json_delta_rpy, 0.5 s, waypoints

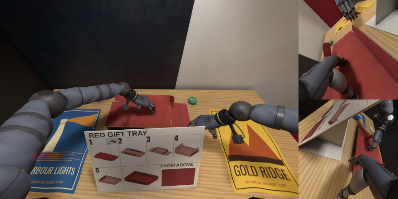R 381 -261 883, -4 -16 -99, 28 95 -17, 96, tips 15 -12 123, 21 106 124, 4 106 125, -13 107 122, -28 104 102. L 566 31 817, 1 0 -100, -3 100 0, 96, tips 15 12 123, 21 -106 124, 4 -106 125, -13 -107 122, -28 -104 102. Base. Head 0 49. Camera 126 0 1441, 66 0 -75, 0 -100 0

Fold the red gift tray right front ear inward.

{"right": {"position": {"x": -17.7, "y": 10.3, "z": -31.1}, "rotation": {"roll": 0.0, "pitch": 0.4, "yaw": -0.1}, "thumb": {"thumb_x": 0.0, "thumb_y": -0.1, "thumb_z": 0.0}, "index": {"index_x": 0.1, "index_y": 0.2, "index_z": -0.1}, "middle": {"middle_x": 0.0, "middle_y": 0.0, "middle_z": -0.1}, "ring": {"ring_x": -0.1, "ring_y": 0.1, "ring_z": -0.1}, "little": {"little_x": 0.4, "little_y": -0.8, "little_z": 0.4}}, "left": {"position": {"x": -1.6, "y": 3.2, "z": -8.7}, "rotation": {"roll": 1.7, "pitch": 0.7, "yaw": -0.3}, "thumb": {"thumb_x": -0.3, "thumb_y": -0.5, "thumb_z": 0.4}, "index": {"index_x": 0.0, "index_y": 0.1, "index_z": 0.0}, "middle": {"middle_x": 0.8, "middle_y": 5.9, "middle_z": 2.5}}, "base": {"forward": 0.8, "left": 0.0, "turn_left": 0.0}, "head": {"pan": 0.0, "tilt": 0.2}}
